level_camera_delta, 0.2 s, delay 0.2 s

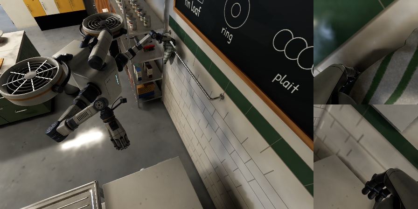R -168 759 341, 10 98 -15, 56 -18 -81, 47, tips 15 15 124, 21 78 125, 4 78 126, -13 78 122, -28 80 109. L 127 880 1359, 31 94 11, -88 33 -33, 84, tips 15 3 124, 21 -96 125, 4 -96 126, -13 -97 122, -28 -97 106. Camera 2082, 0 80 60, 100 0 0

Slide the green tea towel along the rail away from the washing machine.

R500500500500500500501t500500500i500500500m500500500r500499500l500500500 L498496500501500500500t500500500i500499500m500500500r500501500l499500500
